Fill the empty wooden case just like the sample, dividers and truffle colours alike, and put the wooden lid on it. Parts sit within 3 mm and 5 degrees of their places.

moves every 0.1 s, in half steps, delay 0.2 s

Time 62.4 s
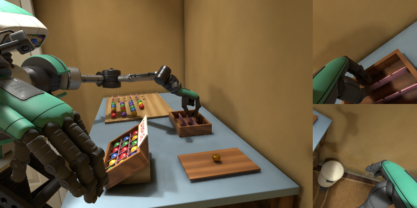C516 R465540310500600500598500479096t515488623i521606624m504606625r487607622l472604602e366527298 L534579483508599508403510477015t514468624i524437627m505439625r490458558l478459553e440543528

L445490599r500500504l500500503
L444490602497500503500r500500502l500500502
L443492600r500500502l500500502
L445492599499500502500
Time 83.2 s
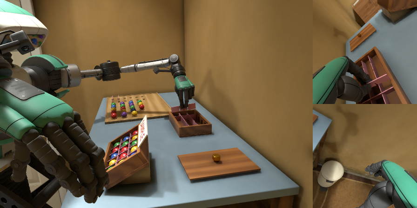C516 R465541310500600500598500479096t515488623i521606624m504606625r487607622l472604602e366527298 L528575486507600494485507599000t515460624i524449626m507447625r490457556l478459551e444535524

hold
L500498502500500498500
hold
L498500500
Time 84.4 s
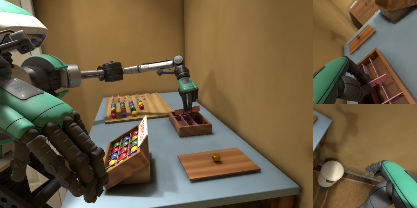C516 R465540310500600500598500479096t515488623i521606624m504606625r487607622l472604602e366527298 L530575484508599494487507599000t516461624i524449626m506447625r490459556l478459551e445535523

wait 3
L500500500500498502500
L500502500499494502500
L502504500499492502500
L500504500499490504500
L500506498499492504500
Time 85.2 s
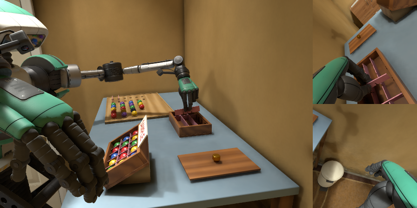C516 R465540310500600500598500479096t515488623i521606624m504606625r487607622l472604602e366527298 L530576484507600494483508598000t516461624i524449626m506447625r490459556l478459551e444536524

L500506500
L500508500
L500508500
L498508499
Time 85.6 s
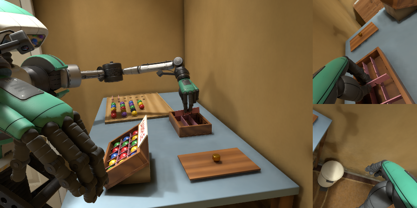C516 R465540310500600500598500479096t515488623i521606624m504606625r487607622l472604602e366527298 L530578484505600493480508598000t516461624i524449626m506447625r490459556l478459551e444536524

L496506499
L496506499
L496504501
L496502501
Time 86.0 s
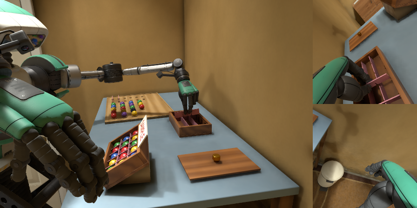C516 R465540310500600500598500479096t515488623i521606624m504606625r487607622l472604602e366527298 L530579483505600493480508598000t516461624i524449626m506447625r490459556l478459551e444537524

L498502500
L500504500
L500506500500500502500
L500510500499500504500
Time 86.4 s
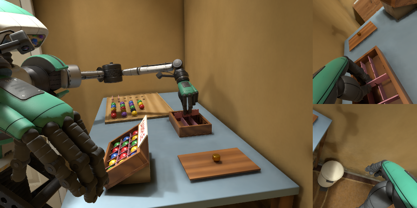C516 R465540310500600500598500479096t515488623i521606624m504606625r487607622l472604602e366527298 L529580483506600493480508598000t515461624i524449626m506447625r490459556l478459551e444537525

L502512500498500509500
L502512500498500509500
L502510500500500508500
L502510500499500506500
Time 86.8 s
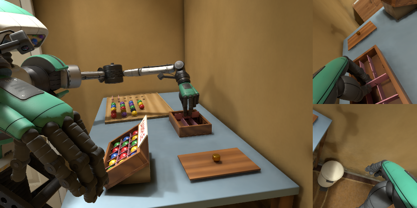C516 R465540310500600500598500479096t515488623i521606624m504606625r487607622l472604602e366527298 L530582483501600492479508598000t515461624i524449626m506447625r490459556l478459551e445538522

L500510502
L500510502
L500510500
L500510500
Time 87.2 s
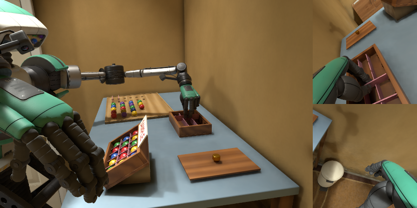C516 R465540310500600500598500479096t515488623i521606624m504606625r487607622l472604602e366527298 L530584484498600492479508598000t516461624i524449626m506447625r490459556l478459551e447538520

L500510500
L500510500e499496502
L500512500
L498508500
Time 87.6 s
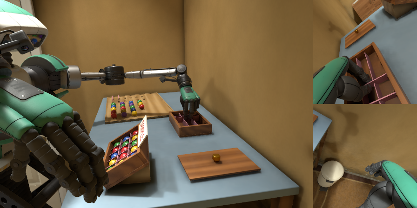C516 R465540310500600500598500479096t515488623i521606624m504606625r487607622l472604602e366527298 L530586483498600492479507598000t516461624i524449626m506447625r490459556l478459551e447539520

hold
L500500500
hold
L500500500
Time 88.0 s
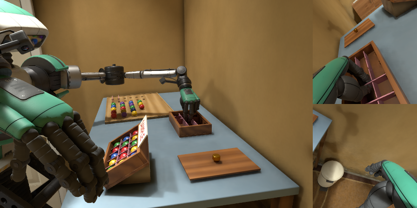C516 R465540310500600500598500479096t515488623i521606624m504606625r487607622l472604602e366527298 L530588483498600492479507598000t516461624i524449626m506447625r490459556l478459551e447539520

Lt502493498i499504499m500503499r500501501
Lt500498500i500501500m500501500r500501500
L500498500t500501500i500499500m500499500r500499500
L500496500t500501500i500498501m500498500r500499499
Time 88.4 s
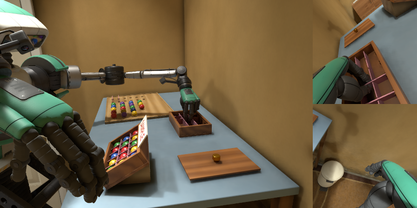C516 R465540310500600500598500479096t515488623i521606624m504606625r487607622l472604602e366527298 L530588483498600492479508598000t516461624i524448626m506447625r490460557l478459551e447539520

L500490500t500502500i500497500m500498500
L500474500500498500500t500502500i501494501m500497500
L495458505500496500500t500506500i500491500m500493500r500501502l500501501
L480446521502488500500t500506500i500488501m500493500r500501504l500501504
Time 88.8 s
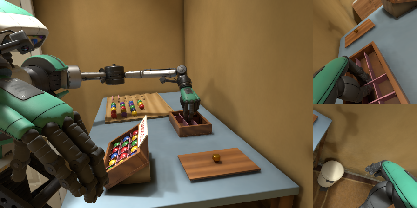C516 R465540310500600500598500479096t515488623i521606624m504606625r487607622l472604602e366527298 L530585483498600492479507597004t515464625i524446626m506445625r490459556l478459551e447538520

L463448544502480501500i499493499r500501507l500501503
L444464569500472502500i499498499l501501506
L432482586500468502500m500499500
L427492593500466502500r500500502l501501504
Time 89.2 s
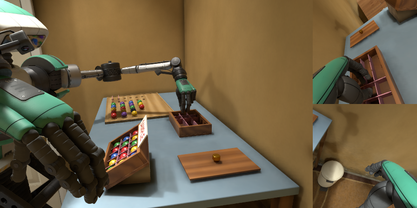C516 R465540310500600500598500479096t515488623i521606624m504606625r487607622l472604602e366527298 L523576491499600493467506594017t515469625i524436626m506438625r490460563l478460555e437535532

L425492592500466502500r500500502l500500502
L426492589500466502500l500500501
L427492591500466502500r500499501
L427492591500466502500
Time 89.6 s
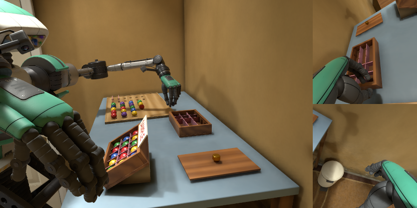C516 R465540310500600500598500479096t515488623i521606624m504606625r487607622l472604602e366527298 L508574510500600494445505583018t515469625i523437626m506437625r490460565l479461559e415533547

L425494592500466502500
L425494592502466501500r500500501e402486519
L425496592503468503500
L427498591500468502500
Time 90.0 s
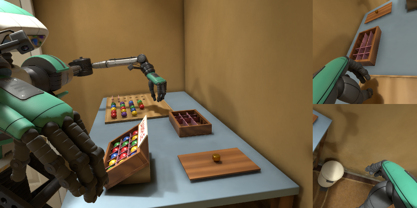C516 R465540310500600500598500479096t515488623i521606624m504606625r487607622l472604602e366527298 L493573528501600495426504567018t515469625i523437626m506437625r490460566l479461559e394529552

L427502593501466504500
L427502591500466502500
L427502591502466501500
L427504591502466501500
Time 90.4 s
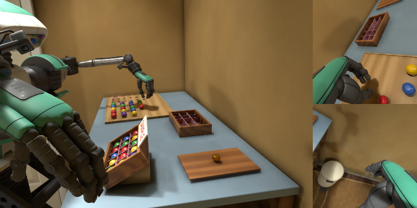C516 R465540310500600500598500479096t515488623i521606624m504606625r487607622l472604602e366526298 L478573547501600496412503548018t515469625i523437626m506437625r490460566l479461559e375527552

L427506591502466501500
L427508591500466502500
L427508591502466501500
L427508591502466501500
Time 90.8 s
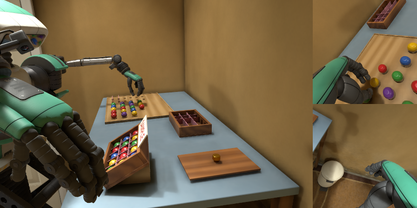C516 R465540310500600500598500479096t515488623i521606624m504606625r487607622l472604602e366526298 L463574565501600497403502526018t515469625i523437626m506437625r490460566l479461559e361525548

L427510591503466503500
L427510591500466502500
L428512589502468501500
L433514583502470501500
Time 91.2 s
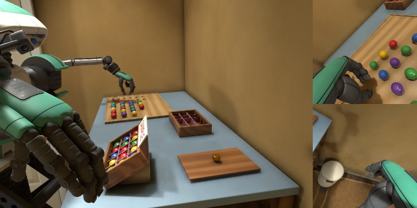C516 R465540310500600500598500479096t515488623i521606624m504606625r487607622l472604602e366526298 L448576584500600498400500502018t515469625i523437626m506437625r490460566l479461559e352524544

L441516573502474501500
L457516553500482502500
L471512535500488502500
L488506517
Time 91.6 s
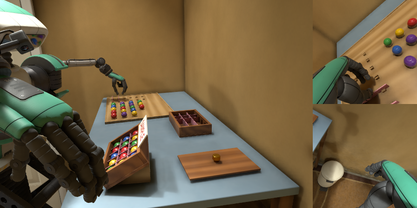C516 R465540310500600500598500479096t515488623i521606624m504606625r487607622l472604602e366526298 L436579598500600499401500484018t515469625i523437626m506437625r490460566l479461559e349524542

L495502505502498500500
hold
hold
L500514498
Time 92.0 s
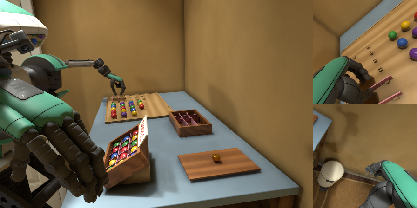C516 R465540310500600500598500479096t515488623i521606624m504606625r487607622l472604602e366526298 L434580600500600500402500481018t515469625i523437626m506437625r490460566l479461559e348525542

L500528498
L500536498
L502530500
L500518498
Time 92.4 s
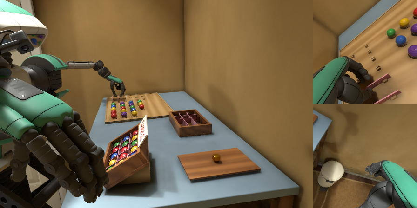C516 R465540310500600500598500479096t515488623i521606624m504606625r487607622l472604602e366526298 L434584600500600500402500481018t515469625i523437626m506437625r490460566l479461559e348526542

L500506500
hold
hold
Lt500496500i500504500m500503500
Lt500494500i500506500m500505500
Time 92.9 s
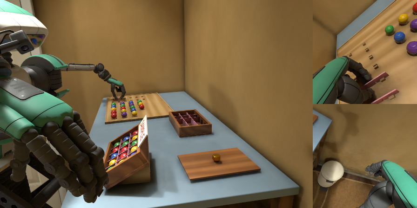C516 R465540310500600500598500479096t515488623i521606624m504606625r487607622l472604602e366526298 L434587600500600500402500481018t515469625i523437626m506437625r490460566l479461559e348527543

Lt500494500i500506500m500505500
Lt500494500i500506500m500505500
Lt500494500i500506500m500505500
Lt500494500i500506500m500505500
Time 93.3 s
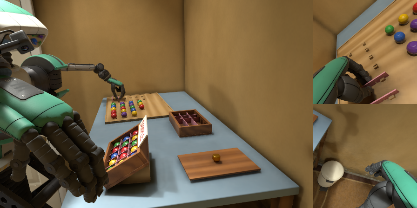C516 R465540310500600500598500479096t515488623i521606624m504606625r487607622l472604602e366526298 L434587600500600500402500482005t515463625i523443626m506443625r490460566l479461559e348527543

L500496500m500505499
L500484500t500494498i499504498m500501499r500500499
L500468498500502500500t501490496i499505497m499502498r500500497l500500498
L501450496500504500500t501488495i499505497m499503498l501500497
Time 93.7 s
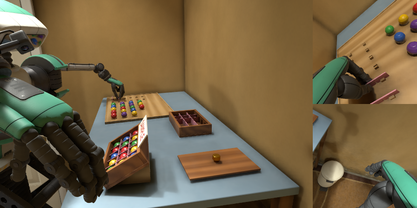C516 R465540310500600500598500479096t515488623i521606624m504606625r487607622l472604602e366526298 L434586600500600500402500482000t515461626i524447626m507447626r490460566l479461559e348527543

L507440488500510500500t501488496i499506498m499505498r500500497
L530444462500520498500r500500497l501499497
L552458432500528498500i498507498r500500497
L566476413501532498500
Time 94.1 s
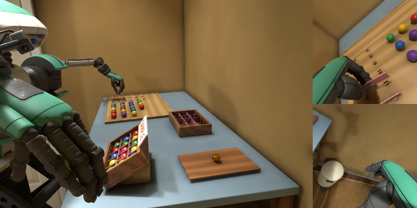C516 R465540310500600500598500479096t515488623i521606624m504606625r487607622l472604602e366526298 L436575597500600500401500489000t515459625i524447626m506446625r490460562l479460556e349524542

L571486407501534498500r500500497l500500498
L573490407500534498500
L570492405500534498500
L570492405500534498500r499499498l500499498
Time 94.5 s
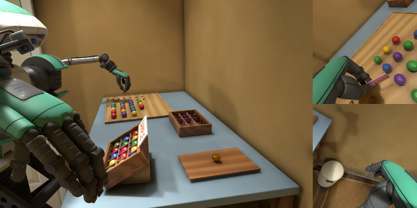C516 R465540310500600500598500479096t515488623i521606624m504606625r487607622l472604602e366526298 L451571579502600500401502512000t515459625i524448626m506446625r491460559l479460553e353524544

L570492405499536496500
L572492405499534496500
L572494405500534498500r500499499l500499499
L570494405500534498500
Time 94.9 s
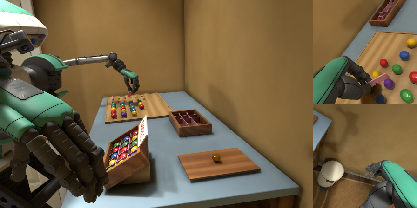C516 R465540310500600500598500479096t515488623i521606624m504606625r487607622l472604602e366526298 L465570560503600500407503536000t515459625i524448626m506446625r490459557l479459552e362525548

L570496405501534498500
L570496405501534496500r500498499
L572498405499534496500
L573500407499534496500
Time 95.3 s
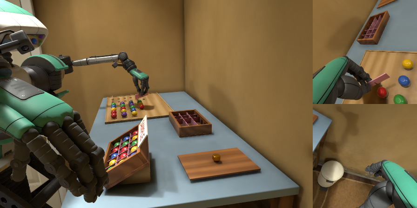C516 R465540310500600500598500479096t515488623i521606624m504606625r487607622l472604602e366526298 L482569538505600499420504559000t515459625i524448626m506446625r490458556l478458551e376526552

L573502407500534498500
L570504405501534498500
L570504405501534496500
L570504405501534496500
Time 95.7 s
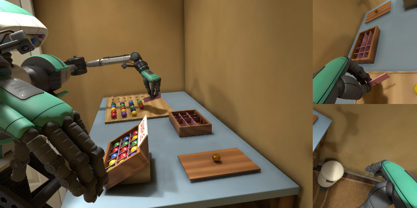C516 R465540310500600500598500479096t515488623i521606624m504606625r487607622l472604602e366526298 L495570521505600498434505575000t515459625i524448626m506446625r490457556l478458551e396529552

L570506405499534496500
L570506405499534496500
L571508407501534496500
L572508405501532496500e606512434
